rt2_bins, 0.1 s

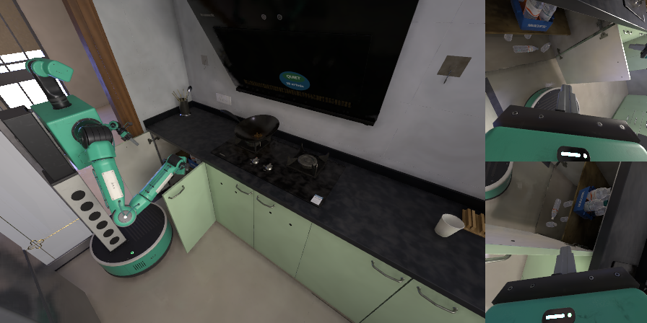R 430 -351 802, 48 38 -79, 65 45 61, 0. L 378 217 802, 25 -69 -68, -46 -70 54, 0. Base. Camera -107 -1328 1687, 59 51 -63, 64 -77 -3

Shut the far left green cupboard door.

0 129 117 120 128 128 128 255 119 144 128 149 127 114 255 128 128 128
